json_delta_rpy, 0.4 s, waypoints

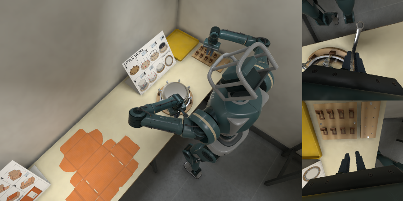R 458 -356 162, 0 0 -100, -94 -35 0, 18. L 272 154 99, -2 0 -100, 30 95 0, 12. Base. Camera -118 596 1381, 40 -27 -88, -64 -76 -6

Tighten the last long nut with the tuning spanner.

{"right": {"position": {"x": -0.1, "y": 0.1, "z": 0.0}}, "left": {"position": {"x": 19.0, "y": -4.6, "z": 0.6}, "rotation": {"roll": -0.1, "pitch": -0.8, "yaw": 2.2}, "grip": 0.00}, "base": {"forward": 0.0, "left": 0.1, "turn_left": 0.0}}
